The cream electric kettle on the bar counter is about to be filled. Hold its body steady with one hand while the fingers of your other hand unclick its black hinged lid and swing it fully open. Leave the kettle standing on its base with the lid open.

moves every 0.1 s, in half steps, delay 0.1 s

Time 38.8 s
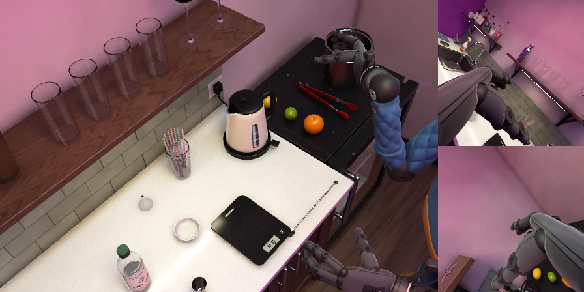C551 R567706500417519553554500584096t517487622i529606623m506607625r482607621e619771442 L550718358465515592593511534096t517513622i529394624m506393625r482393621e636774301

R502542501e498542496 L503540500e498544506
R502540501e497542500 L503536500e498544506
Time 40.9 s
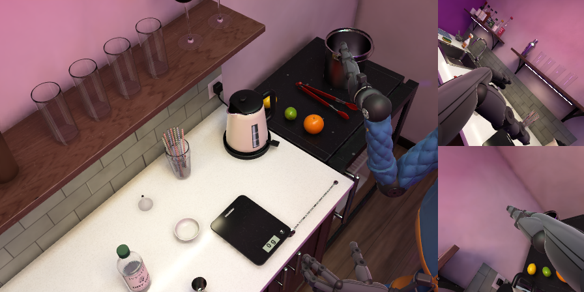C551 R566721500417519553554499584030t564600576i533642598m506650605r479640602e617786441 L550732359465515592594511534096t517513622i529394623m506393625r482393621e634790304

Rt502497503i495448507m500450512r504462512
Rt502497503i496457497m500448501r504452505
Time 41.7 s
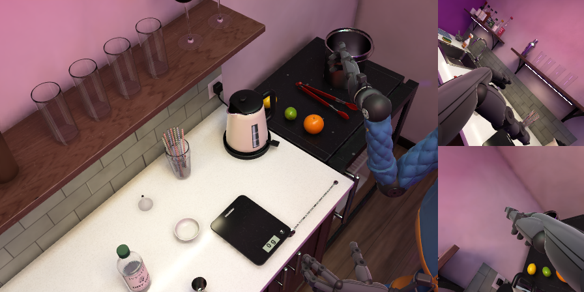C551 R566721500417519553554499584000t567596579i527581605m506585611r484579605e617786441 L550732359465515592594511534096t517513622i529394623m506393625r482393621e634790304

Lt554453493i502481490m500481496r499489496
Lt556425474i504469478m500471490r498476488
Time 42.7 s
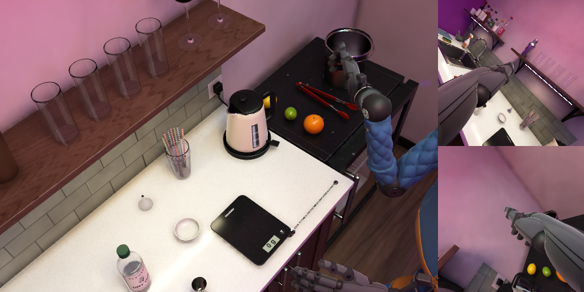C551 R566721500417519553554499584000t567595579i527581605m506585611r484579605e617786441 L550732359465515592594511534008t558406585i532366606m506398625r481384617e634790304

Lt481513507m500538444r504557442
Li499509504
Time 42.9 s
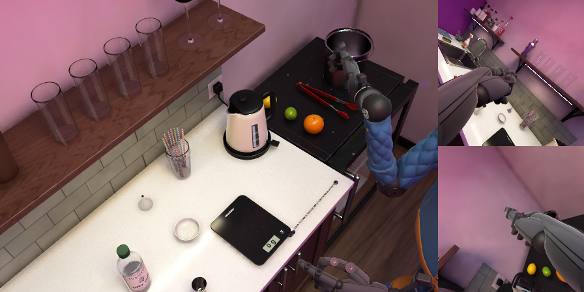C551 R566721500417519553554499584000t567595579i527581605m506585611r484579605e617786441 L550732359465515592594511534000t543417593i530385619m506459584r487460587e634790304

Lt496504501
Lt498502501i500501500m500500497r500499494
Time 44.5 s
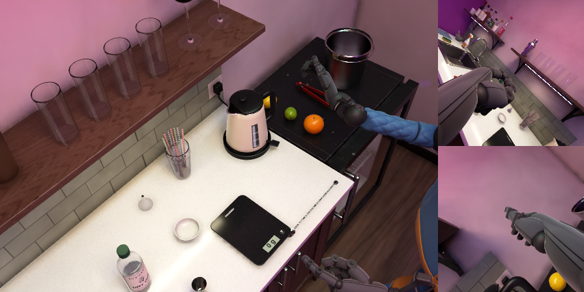C551 R555762533401500517516475595000t567595579i527581605m506585611r484579605e672782485 L550732359465515592594511534000t535422594i530390621m506460565r487462560e634790304

R504560541481474486500
R504554535479478484500
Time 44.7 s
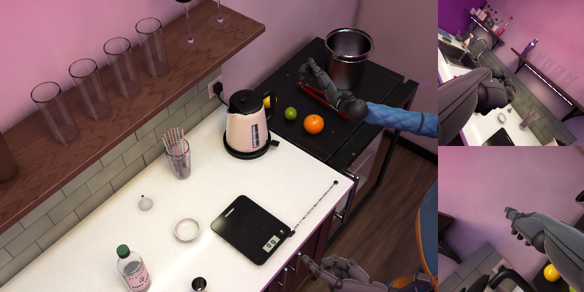C551 R555770538400506506505482598000t567595579i527581605m506585611r484579605e675778491 L550732359465515592594511534000t535422594i530390621m506460565r487462560e634790304

R501550530478482486500
R490550521479486490500
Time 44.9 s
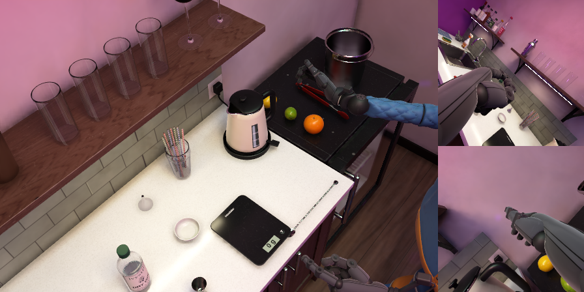C551 R555776542401512497496490599000t567595579i527581605m506585611r484579605e676772497 L550732359465515592594511534000t535422594i530390621m506460565r487462560e634790304

R480548511484490497500
R467542498490496505500
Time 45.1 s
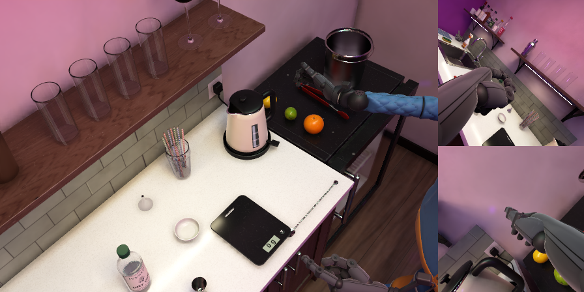C551 R553783544401514491491497600000t567595579i527581605m506585611r484579605e674772498 L550732359465515592594511534000t535422594i530390621m506460565r487462560e634790304

R462534489495498509500
R463528484498500511500
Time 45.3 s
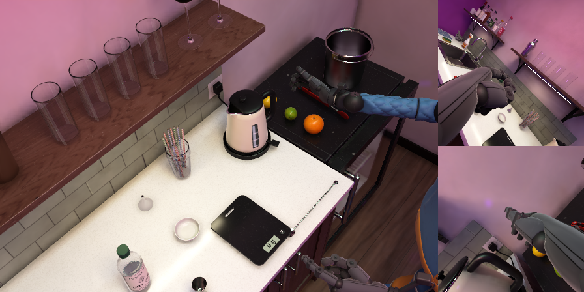C551 R549787543401511490490500599000t567595579i527581605m506585611r484579605e668778493 L550732359465515592594511534000t535422594i530390621m506460565r487462560e634790304

R472520486499500510500
R487508491
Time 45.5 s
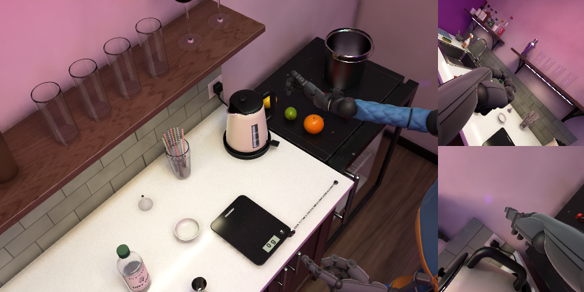C551 R545790542401506489489501599000t567595579i527581605m506585611r484579605e662783486 L550732359465515592594511534000t535422594i530390621m506460565r487462560e634790304

hold
hold
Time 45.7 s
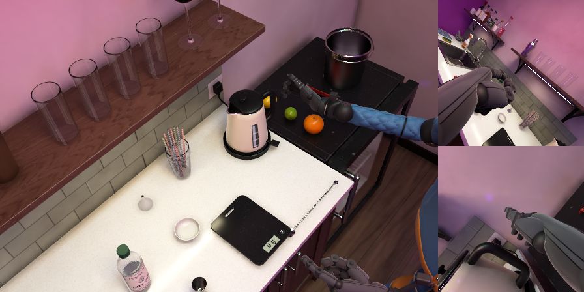C551 R544791541401505489489501599000t567595579i527581605m506585611r484579605e661784486 L550732359465515592593511534000t535422594i530390621m506460565r487462560e634790304

hold
hold
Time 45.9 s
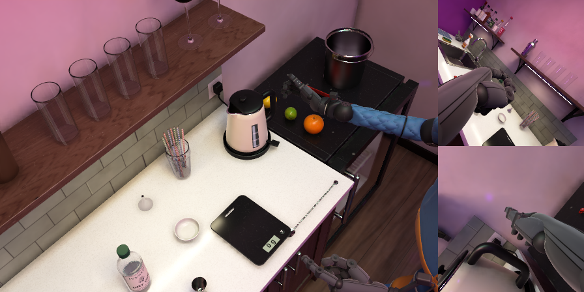C551 R544791541401505489489501599000t567595579i527581605m506585611r484579605e661784486 L550732359465515592593511534000t535422594i530390621m506460565r487462560e634790304

R503494497
hold
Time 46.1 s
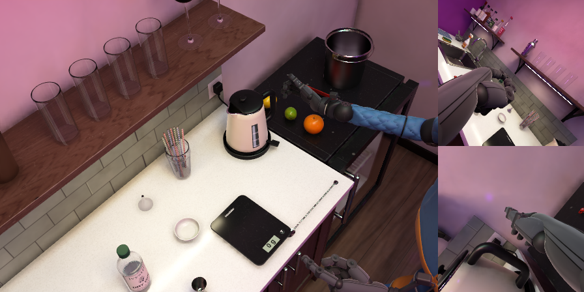C551 R544791541401506489489501599000t567595579i527581605m506585611r484579605e661783486 L550732359465515592594511534000t535422594i530390621m506460565r487462560e634790304

R503494497
hold
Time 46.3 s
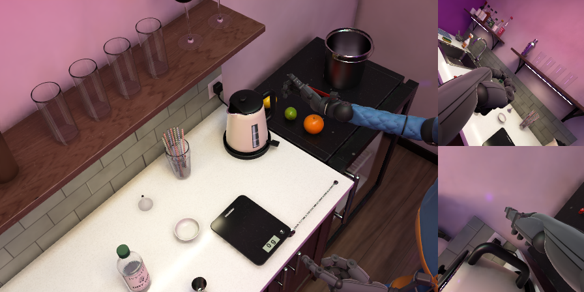C551 R544791541401506489489501599000t567595579i527581605m506585611r484579605e662783486 L550732359465515592594511534000t535422594i530390621m506460565r487462560e634790304

R503496497
hold
R493496496500500503500
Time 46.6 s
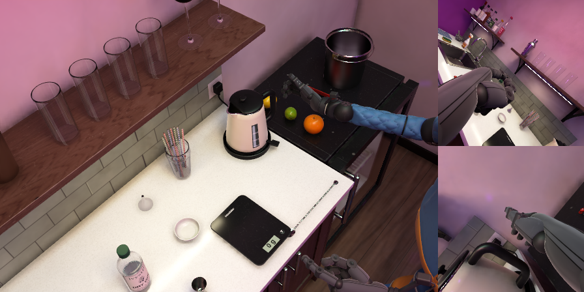C551 R544791541401506489489501599000t567595579i527581605m506585611r484579605e662783486 L550732359465515592594511534000t535422594i530390621m506460565r487462560e634790304

R477496496500500506500
R461496496500502506500
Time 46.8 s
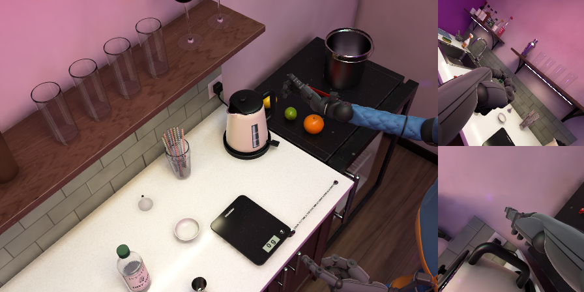C551 R543790541401504489489501599000t567595579i527581605m506585611r484579605e658785484 L550732359465515592593511534000t535422594i530390621m506460565r487462560e634790304

R451496495499502507500
R450496491
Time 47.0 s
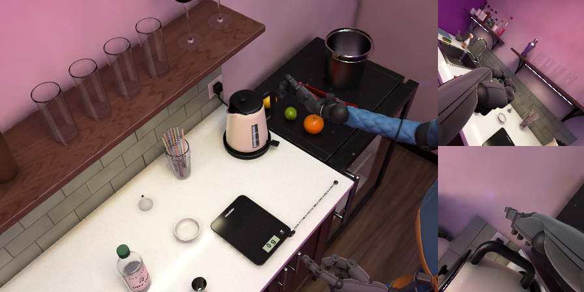C551 R538790541401502490490500599000t567595579i527581605m506585611r484579605e651787481 L550732359465515592593511534000t535422594i530390621m506460565r487462560e634790304

R452498488
R462496483
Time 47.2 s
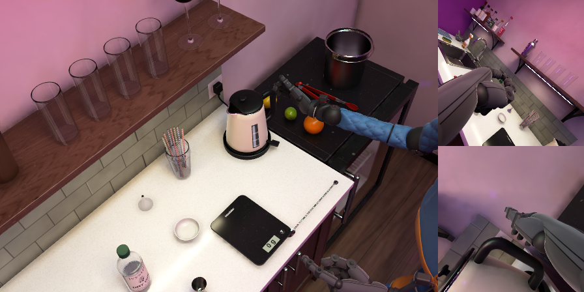C551 R532790540401500490490500599000t567595579i527581605m506585611r484579605e645787479 L549732359465515592594511534000t535422594i530390621m506460565r487462560e634790304

R470496477
R480496475 L503498497
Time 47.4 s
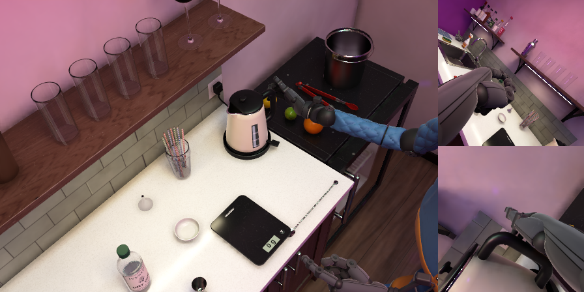C551 R528790538401500490490501599000t567595579i527581605m506585611r484579605e642787478 L550732359465515592594511534000t535422594i530390621m506460565r487462560e634790304

R488496474
R494496482
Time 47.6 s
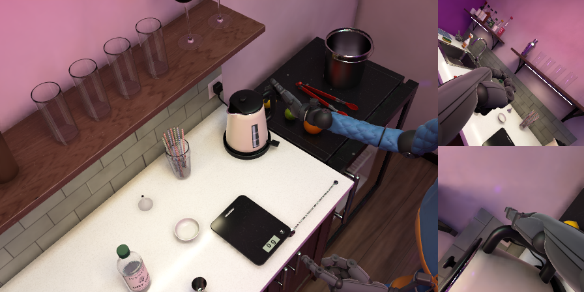C551 R525790535401501490490500599000t567595579i527581605m506585611r484579605e641787477 L550732359465515592594511534000t535422594i530390621m506460565r487462560e634790304

R499496492
hold
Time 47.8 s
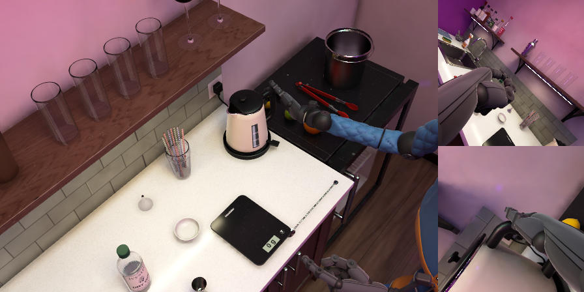C551 R525790534401501490490500599000t567595579i527581605m506585611r484579605e641788476 L550732359465515592594511534000t535422594i530390621m506460565r487462560e634790304

Ri500498499m500498499r500498500
Ri499487493m500486492r501486493
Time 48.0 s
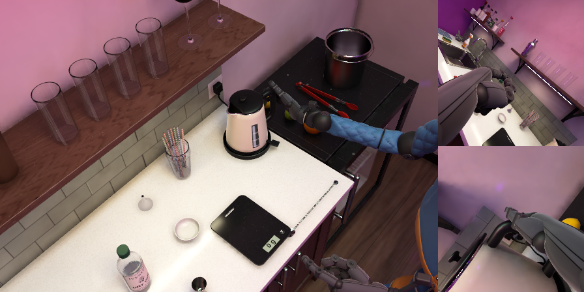C551 R525790534401501490490500599000t567595579i527581605m506585611r484579605e641788476 L550732359465515592594511534000t535422594i530390621m506460565r487462560e634790304

Ri499487493
Ri499488492m500487492r501488492
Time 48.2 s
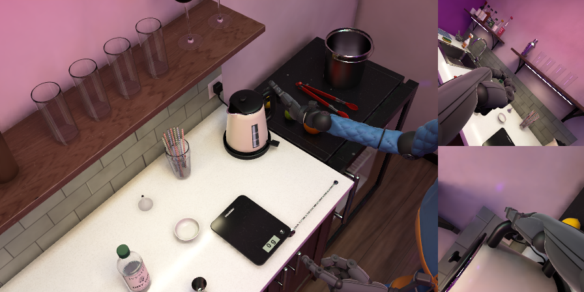C551 R525790534401501490490501599000t567595579i527573600m506576606r485570601e641788476 L550732359465515592594511534000t535422594i530390621m506460565r487462560e634790304

Ri499490491m500488490r501490490
Ri499491491m500490490r501491490
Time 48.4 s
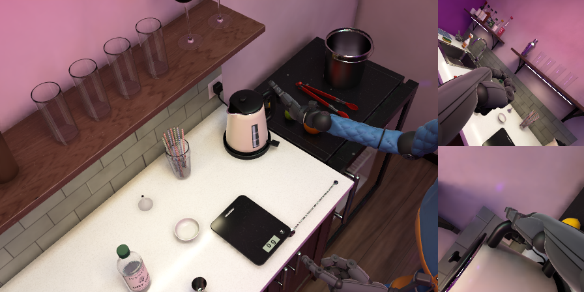C551 R525790534401501490490501599000t567595579i526566595m506569601r485564597e641788476 L550732359465515592594511534000t535422594i530390621m506460565r487462560e634790304

Ri500501501m500491489r501492490
Rm500493489r500501502
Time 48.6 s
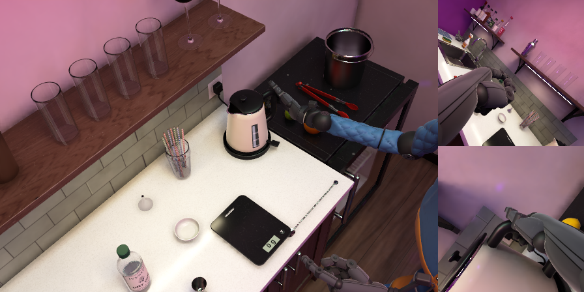C551 R525790534401501490490500599000t567595579i526560591m506561594r486558589e641788477 L550732359465515592594511534000t535422594i530390621m506460565r487462560e634790304

Ri500504504m500493489
Ri500498498m500499499r500499499
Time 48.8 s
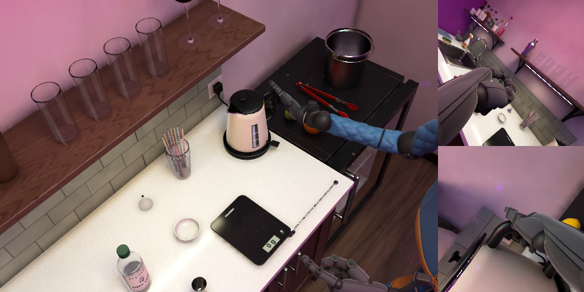C551 R525790534401501490490500599000t567595579i526564595m506557587r486557590e641788476 L550732359465515592594511534000t535422594i530390621m506460565r487462560e634790304

Rm500499499r500498498
Ri500497497m500499498r500498497
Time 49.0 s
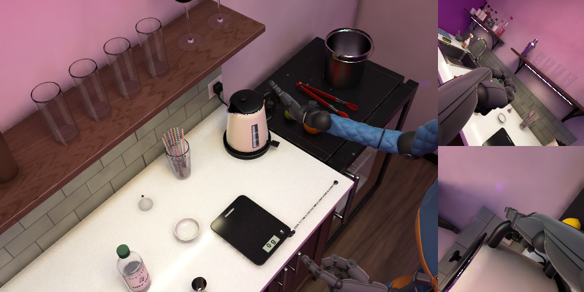C551 R525790534401501490490500599000t567595579i526563593m506555586r486557589e641788476 L550732359465515592594511534000t535422594i530390621m506460565r487462560e634790304

Ri500496496r500497497
Ri500496495m500498496r500497496
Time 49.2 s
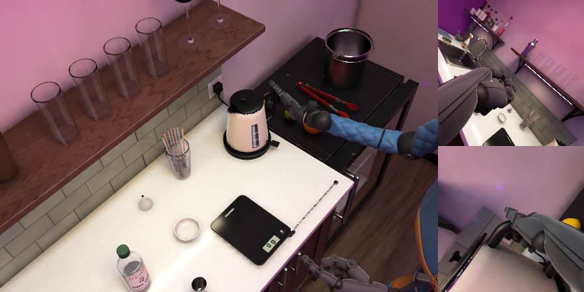C551 R525790534401501490490500599000t567595579i526562592m506554585r486557588e641788476 L550732359465515592594511534000t535422594i530390621m506460565r487462560e634790304

Ri500496496m500498496r500497496
Ri500497496m500498496r500498497
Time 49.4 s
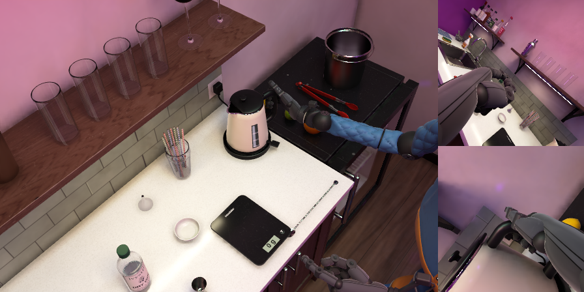C551 R525790534401501490490500599000t567595579i526559589m506553584r486555586e641788476 L550732359465515592594511534000t535422594i530390621m506460565r487462560e634790304

Ri500497496m500498496r500498497
Rm500498496r500498497
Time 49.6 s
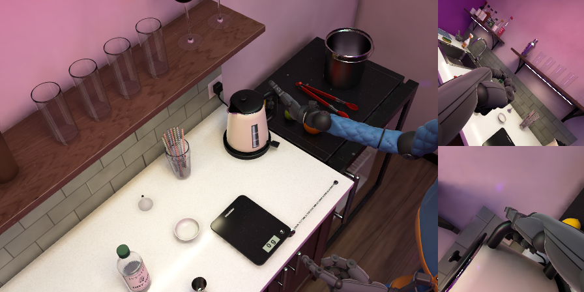C551 R525790534401501490490500599000t567595579i525557588m506552582r486554584e641788476 L550732359465515592594511534000t535422594i530390621m506460565r487462560e634790304

Ri500497496m500498496r500498497
Rm500499496r500498497
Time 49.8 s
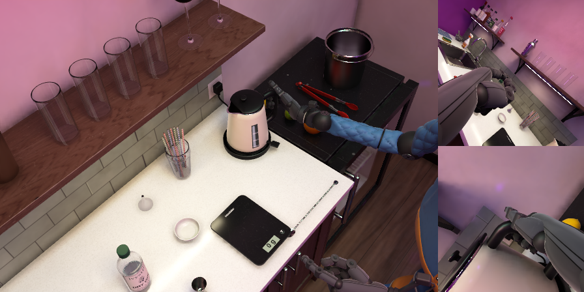C551 R525790534401501490490500599000t568595579i525556587m506550581r486553582e641788476 L550732359465515592594511534000t535422594i530390621m506460565r487462560e634790304

Rm500499496r500498497
Ri500498496m500499496r500498497
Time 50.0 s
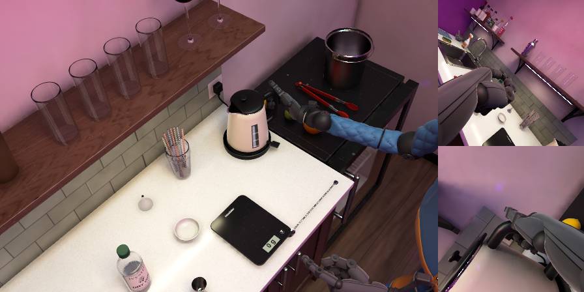C551 R525790534401501490490500599000t568595579i525555586m506550580r486552581e641788476 L550732359465515592594511534000t535422594i530390621m506460565r487462560e634790304

Ri500498496m500499496r500498497
Ri500498496m500499496r500499497
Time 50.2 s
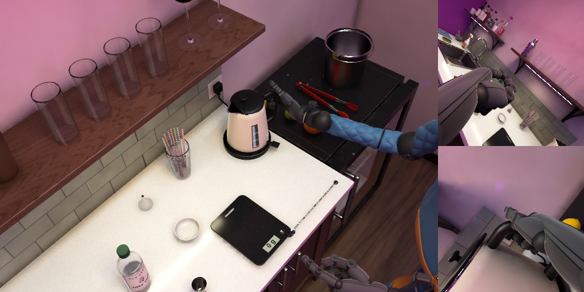C551 R525790534401500490490500599000t568595579i525554585m506548578r486551580e641788476 L550732359465515592594511534000t535422594i530390621m506460565r487462560e634790304

R503498497i500498496m500499496r500499497
Ri500498496m500499496r500499497
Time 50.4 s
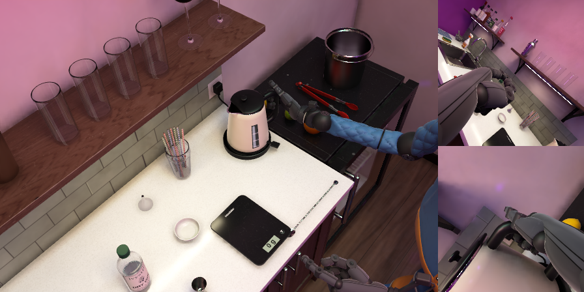C551 R525790534401500490490500599000t568595579i525553584m506548578r486550579e641788476 L550732359465515592594511534000t535422594i530390621m506460565r487462560e634790304

Ri500498496m500499496r500499497
Ri500498496m500499496r500499497
Ri500498496m500499496r500499497
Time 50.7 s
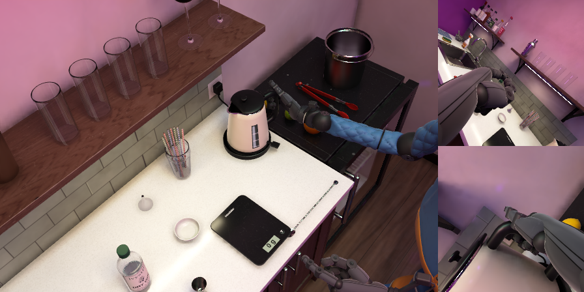C551 R525790534401500490490500599000t568595579i525551583m506546576r486549578e641788475 L550732359465515592594511534000t535422594i530390621m506460565r487462560e634790304

Ri500498496m500499496r500499497
Ri500498496m500499496r500499497
Ri500498496m500499496r500499497
Rm500499496r500499497
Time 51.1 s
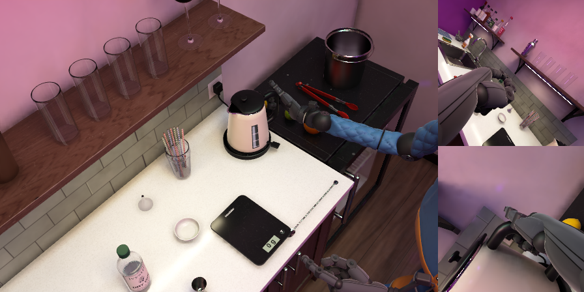C551 R525790534401500490490500599000t569594579i525549582m506545575r486548577e641788475 L550732359465515592594511534000t535422594i530390621m506460565r487462560e634790304

Ri500498496r500499497
Rm500499496r500499497
Ri500498496
R503490497m500500496r500499497
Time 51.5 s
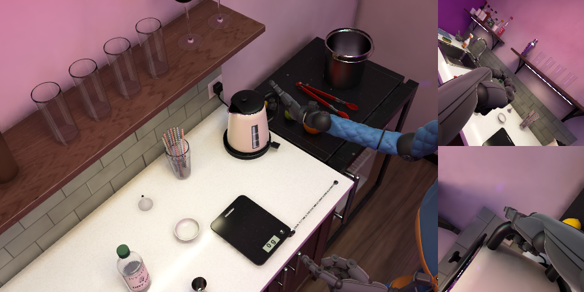C551 R525790534400500490490500600000t569594579i525548581m506544574r486547577e641788475 L550732359465515592594511534000t535422594i530390621m506460565r487462560e634790304

R503480497i500498496m500500496
R503464500m500500496r500499497
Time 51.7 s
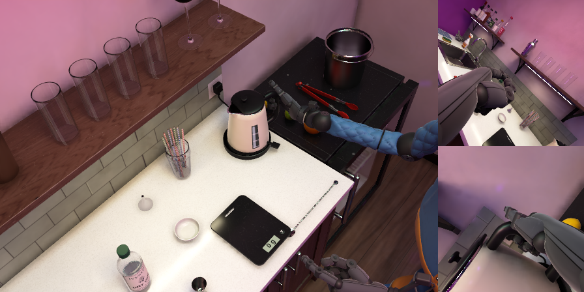C551 R525790533400500490490500600000t569594579i525547580m506544573r487547576e642787477 L549732359465515592594511534000t535422594i530390621m506460565r487462560e634790304

R503452500i500499496m500500496r500499497e522478551
R504448498500498500500i500499496m500500496r500499497e521474550
